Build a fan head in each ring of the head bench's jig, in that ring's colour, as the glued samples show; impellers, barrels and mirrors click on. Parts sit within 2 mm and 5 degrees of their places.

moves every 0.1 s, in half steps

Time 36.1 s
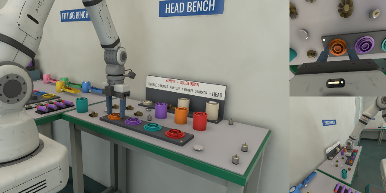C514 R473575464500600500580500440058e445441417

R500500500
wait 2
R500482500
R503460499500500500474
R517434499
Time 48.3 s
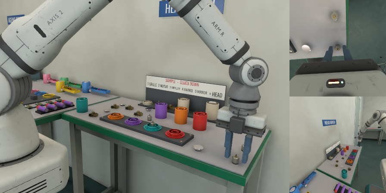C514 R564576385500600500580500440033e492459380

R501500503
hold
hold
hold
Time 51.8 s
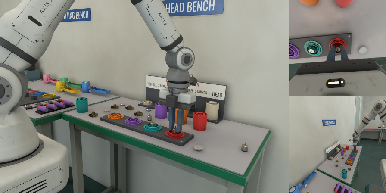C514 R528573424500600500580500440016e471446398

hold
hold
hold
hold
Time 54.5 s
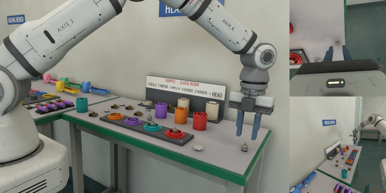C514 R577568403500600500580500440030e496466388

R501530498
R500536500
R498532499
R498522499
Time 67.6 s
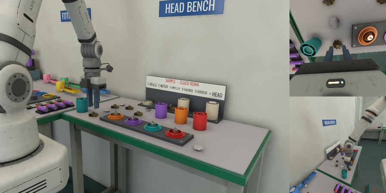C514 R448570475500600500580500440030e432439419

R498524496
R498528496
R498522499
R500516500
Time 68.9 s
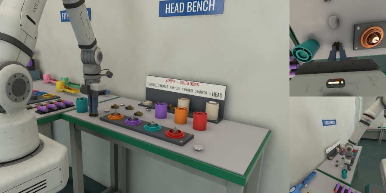C514 R448576474500600500580500440011e433441423

R523464491
R542458482
R561456475
R570460471
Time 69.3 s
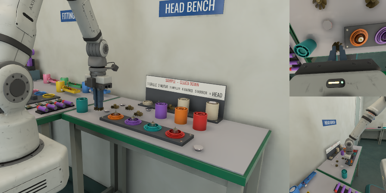C514 R454568472499600500580501440011e435438415

R577466468
R574472469
R558486475
R538500484
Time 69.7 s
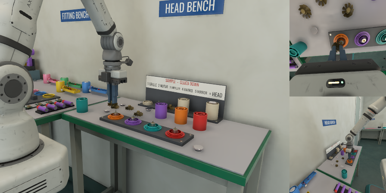C514 R470562465499600500580501440011e439436409

R519506493
R506506499
hold
hold
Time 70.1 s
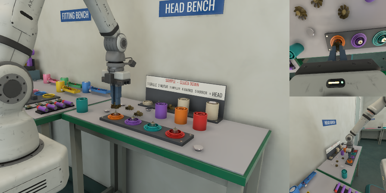C514 R473563464500600500580500440011e440437409

hold
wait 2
R498510499
R498516496
R499518497
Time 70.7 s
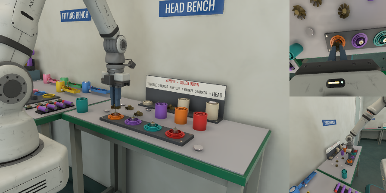C514 R473564464500600500580500440011e441437410

R500512500
R500512500
R498512499
R498516499
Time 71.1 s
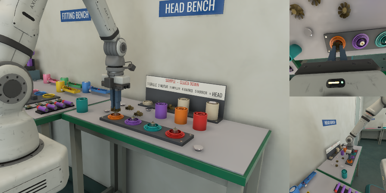C514 R473567464500600500580500440011e442438412

R500518500
R500522500
R500528500
R500530500
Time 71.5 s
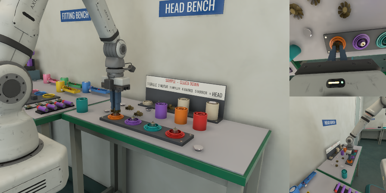C514 R473568464500600500580500440012e442438413

R500532500
hold
R498528499
R498520499
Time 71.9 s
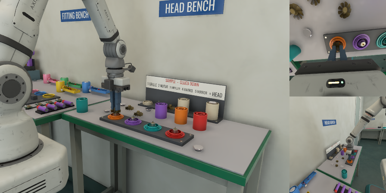C514 R473568464500600501580500440011e442439413

R498512499
R498506499
R498500499499500502515
hold
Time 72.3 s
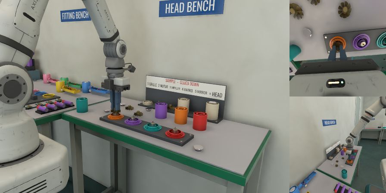C514 R473568464500600500580500440011e442439413

hold
hold
hold
hold
R502484501
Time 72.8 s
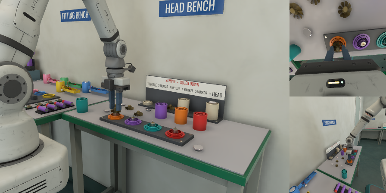C514 R473568464500600500580500440026e442438413

R500470507
R495472535
R490486565
R489500585
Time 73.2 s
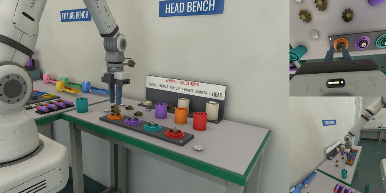C514 R472563471500600500580500440026e441439414

R487506591
R486510593
R487512596
R487512596
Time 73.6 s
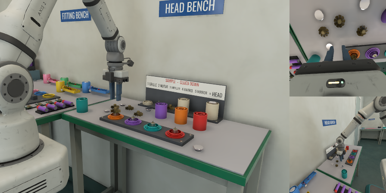C514 R469565490499600499580500440026e441446426

R487514589
R490518565501500498500
R496520540
R498516518
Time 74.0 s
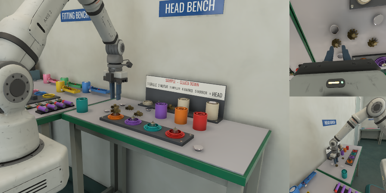C514 R467569504500600499580500440026e442453436

R500510504
hold
hold
R500500500
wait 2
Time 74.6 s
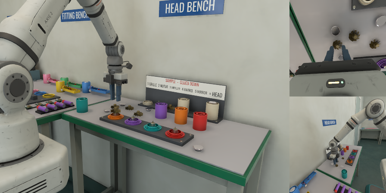C514 R467570505500600500580500440026e442454437

R497512498
R495524497
R495526497
R499520497
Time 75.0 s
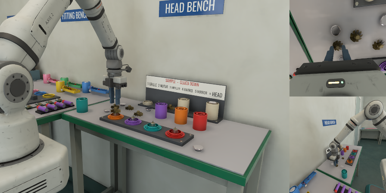C514 R466574505500600500580500440026e442455438

R501514498
R500510500500500500474
R500506500
R502502501
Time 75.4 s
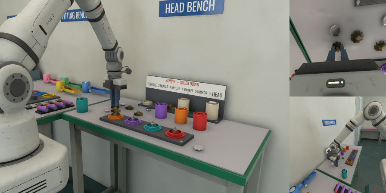C514 R466576505500600500580500440017e443456440

R502500501
hold
hold
R500498500
R500486500
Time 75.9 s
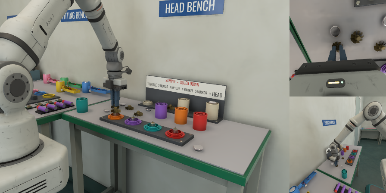C514 R467576505500600500580500440011e443456440

R502472497
R508454484
R513442468
R524442444
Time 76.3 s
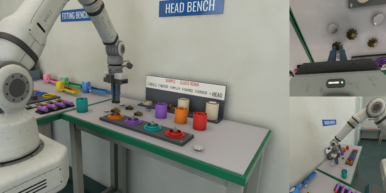C514 R468569503500600500580500440011e442451434

R533454426
R539470416
R541482412
R540490410
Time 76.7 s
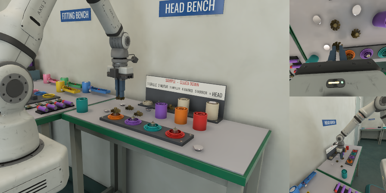C514 R476561485500600500580500440011e443443421

R540494410
R540496410
R540500410
R542502408
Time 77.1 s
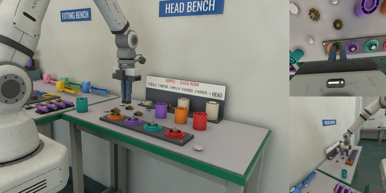C514 R484560466500600500580500440011e445438410

R540504414
R530508434
R519512458
R510512480
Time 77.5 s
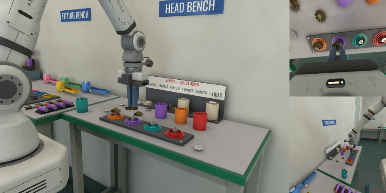C514 R491561452500600500580500440011e447436404

R502510494
R500504500
hold
hold
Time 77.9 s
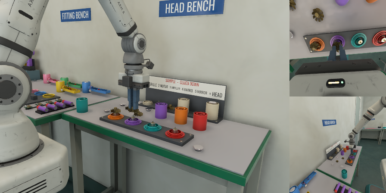C514 R491563450500600500580500440011e447437404

hold
hold
R498508499
R499516497
R499518497
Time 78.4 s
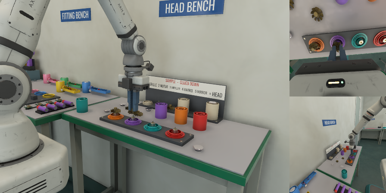C514 R491565450500600500580500440011e448437405

R500512500
R500510500
R500512500
R500516500
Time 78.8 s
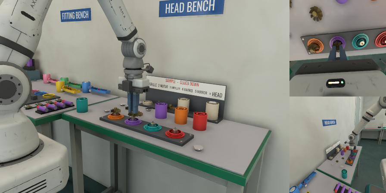C514 R491567450500600500580500440011e449438406

R500520500
R500518500
R500526500
R500528500499500502500
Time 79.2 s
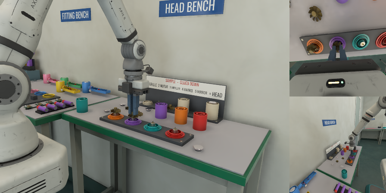C514 R491568450501600500580500440011e450439407

R500532500
hold
R500528500
R500520500
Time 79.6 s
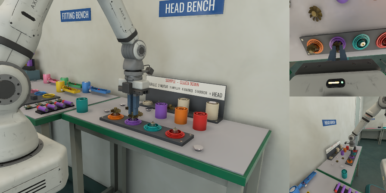C514 R491568450500600500580500440011e450439407

R498510499
R498504499
R498500499500500500515
hold
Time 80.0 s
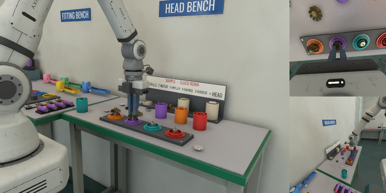C514 R491568450500600500580500440011e450439407

R500498500
hold
hold
hold
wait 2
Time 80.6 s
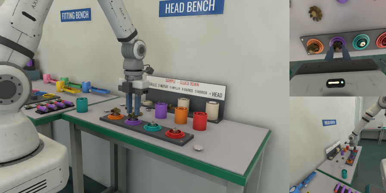C514 R491568450500600500580500440026e450438407

R501484503
R499468513500500500503
R493472545
R489490578
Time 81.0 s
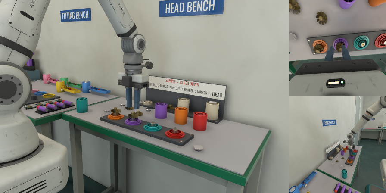C514 R491563454500600500580500440026e448438407

R485504602
R484506611
R483508613
R485512614
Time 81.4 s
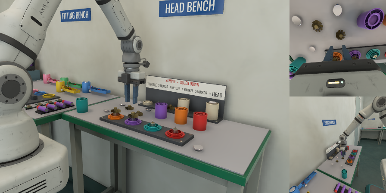C514 R488564477500600500580500440029e449444419

R486514612
R485516606
R488516582
R493516552
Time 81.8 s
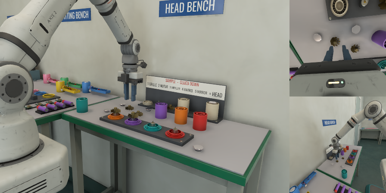C514 R485568498500600499580500440029e450453433

R497514524
R498510506
R500504500
hold
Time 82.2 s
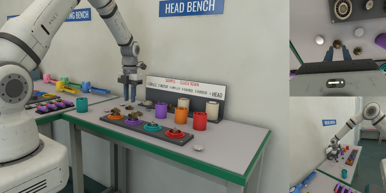C514 R484570501500600500580500440029e450455435

hold
R500500500
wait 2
R498512499
R498524496
R498528496
